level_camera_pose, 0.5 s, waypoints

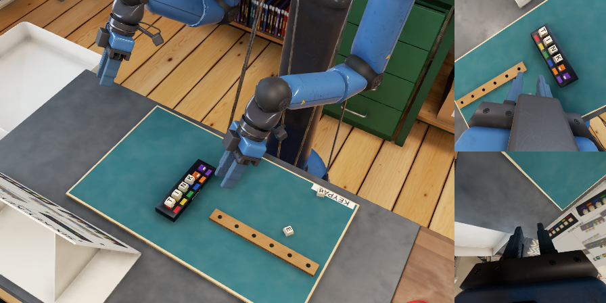R -245 846 944, -35 88 -33, 37 -20 -91, 30. L 50 917 709, -39 87 -31, -32 18 93, 30. Base. Camera 1015, 4 76 65, 100 -6 0
R439711486465588467537480409030 L512729427461587469468518593030 B500500500

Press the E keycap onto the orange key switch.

R439712486465588467537480409030 L532729418469588464537546581030
